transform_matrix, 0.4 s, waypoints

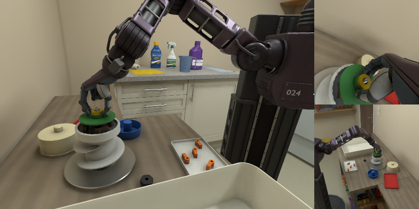R 314 -585 970, 0 0 -100, 1 -100 0, 32, tips 13 15 104, 20 60 105, 5 60 105, -8 34 52, -17 33 47. Base. Camera 680 -360 1139, -93 -16 -34, -18 98 4
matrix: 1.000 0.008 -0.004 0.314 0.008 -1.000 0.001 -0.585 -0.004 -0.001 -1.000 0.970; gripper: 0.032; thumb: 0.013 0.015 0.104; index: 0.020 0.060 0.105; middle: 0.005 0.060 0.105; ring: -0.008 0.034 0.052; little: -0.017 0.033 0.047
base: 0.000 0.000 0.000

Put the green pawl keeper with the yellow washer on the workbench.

matrix: 1.000 0.008 -0.004 0.308 0.008 -1.000 0.000 -0.557 -0.004 0.000 -1.000 1.024; gripper: 0.017; thumb: 0.014 0.031 0.101; index: 0.019 0.052 0.103; middle: 0.005 0.053 0.103; ring: -0.008 0.034 0.049; little: -0.018 0.033 0.044
